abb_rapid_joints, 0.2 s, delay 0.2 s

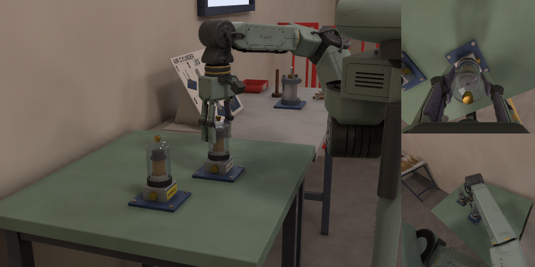R joints 61 112 -64 126 -57 96 -96, 550 57 109, 0 0 -100, -21 -98 0, 51. Torso joints 579. Base. Camera -112 980 434, 59 -76 -28, -79 -61 -2
MoveAbsJ [61.5,112.3,-64.1,126.1,-56.7,95.8,-96.2], vmax, fine, tool0;
g_MoveTo 50.6;
Set_torso [579.1];
Set_base [0.0,0.0,0.0];

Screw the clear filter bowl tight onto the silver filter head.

MoveAbsJ [61.6,112.8,-64.1,126.1,-56.5,95.5,-40.9], vmax, fine, tool0;
g_MoveTo 42.9;
Set_torso [578.1];
Set_base [0.0,0.1,0.0];
